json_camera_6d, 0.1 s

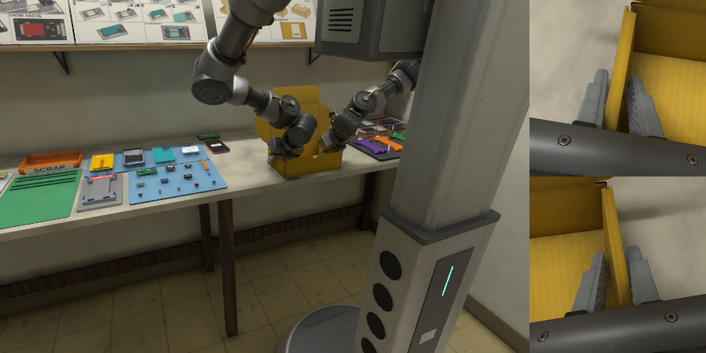R 236 -95 1177, -12 36 93, 90 -35 25, 21. L 32 -56 1105, -40 42 82, 90 2 43, 21. Base. Camera 463, 1 -90 -44
{"right": {"position": [0.236, -0.095, 1.177], "rotation": [-0.410, -0.867, 0.284, 0.905, -0.347, 0.248], "gripper": 0.021}, "left": {"position": [0.032, -0.056, 1.105], "rotation": [-0.161, -0.908, 0.388, 0.904, 0.022, 0.426], "gripper": 0.021}, "base": [0.000, 0.000, 0.000]}

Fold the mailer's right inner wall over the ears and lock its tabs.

{"right": {"position": [0.239, -0.085, 1.186], "rotation": [-0.404, -0.869, 0.286, 0.908, -0.341, 0.245], "gripper": 0.021}, "left": {"position": [0.032, -0.050, 1.108], "rotation": [-0.149, -0.918, 0.368, 0.902, 0.026, 0.432], "gripper": 0.020}, "base": [0.000, 0.000, 0.001]}
